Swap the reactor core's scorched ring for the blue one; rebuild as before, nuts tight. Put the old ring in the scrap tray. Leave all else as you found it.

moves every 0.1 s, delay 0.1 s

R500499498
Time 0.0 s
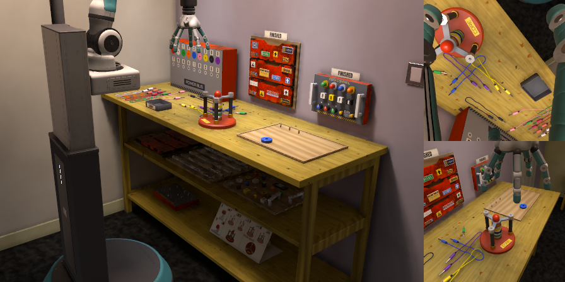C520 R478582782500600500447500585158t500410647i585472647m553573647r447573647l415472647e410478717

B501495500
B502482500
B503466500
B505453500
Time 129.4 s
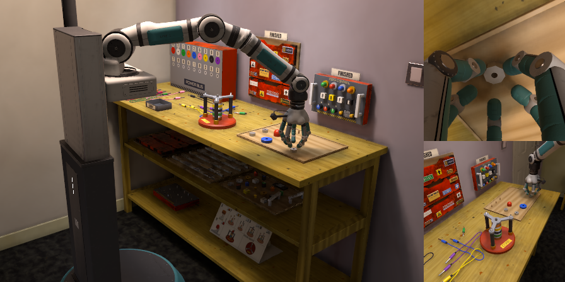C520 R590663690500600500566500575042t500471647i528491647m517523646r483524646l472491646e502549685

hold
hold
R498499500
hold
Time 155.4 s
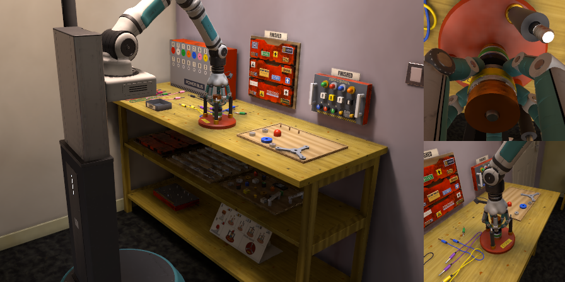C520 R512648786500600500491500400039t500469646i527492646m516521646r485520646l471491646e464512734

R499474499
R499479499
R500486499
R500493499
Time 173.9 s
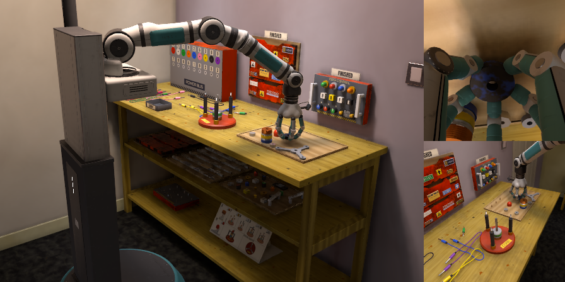C520 R588667716499600500455499411041t500467646i529490647m516521646r485520646l471491647e502553699

R499506500500500499500
R499501500
hold
hold
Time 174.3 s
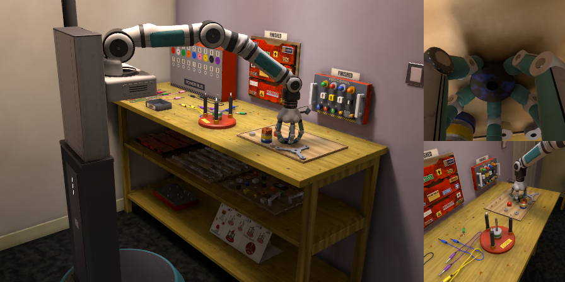C520 R588671716500600500454500411041t500467646i528490647m516521646r485520646l471491647e502556699

Rt500507497i490502496m495491496r504495498l509501497
Rt500502499i496501499m498497499r501498499l503501499
R499499500t500499500i501500500m500501500r500501500l499500500
Rr500501500
Rt500499500m501500500r500501500
Rt500499500i501499500m501500500l499499500
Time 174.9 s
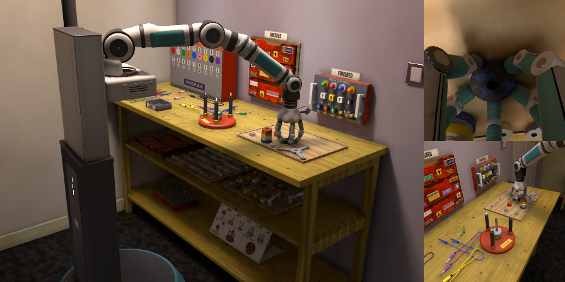C520 R588671716500600500454500411044t500465647i530490647m517523647r484522646l470491647e502556699

Rt500497500i503499500m502502500r498502500l497498500
Rt500495500i507497500m505507500r495506500l493497500
Ri507497500m506508500r494508500l492497500
Rt500498500i507498500m504506500r495507500l493498500
Rt500501500l495499500
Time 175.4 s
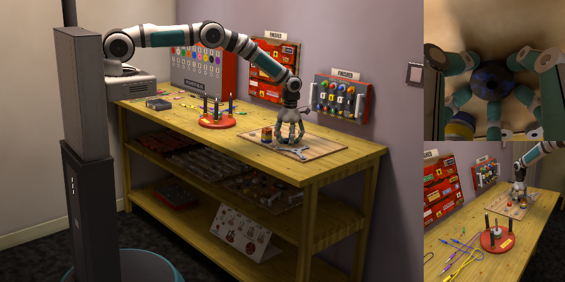C520 R588671716500600500454500411055t500460647i535488647m521528647r480526646l465488646e502556699

Rt500502500i503499500
Rl499500500
R499498499
Ri498501500l501500500
Ri497501500l502501500
Rl503501500
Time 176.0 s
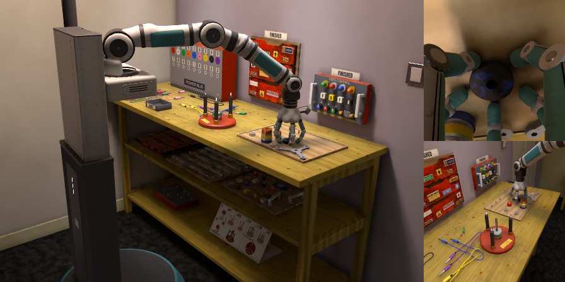C520 R588670716500600500454500411060t500462647i539487646m523531647r477530646l461487646e502556699

hold
hold
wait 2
R498498501
hold
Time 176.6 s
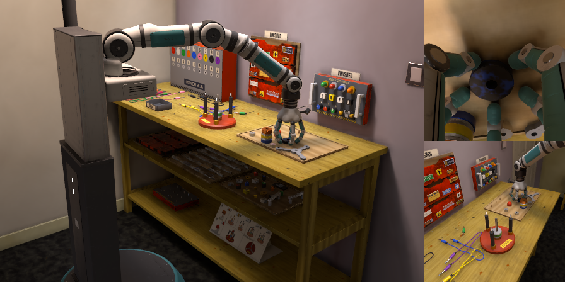C520 R588670716500600500454500411060t500462647i537488646m523531647r477530646l464488646e502556699

hold
hold
R499494500
R499488500
R498480500500498500500
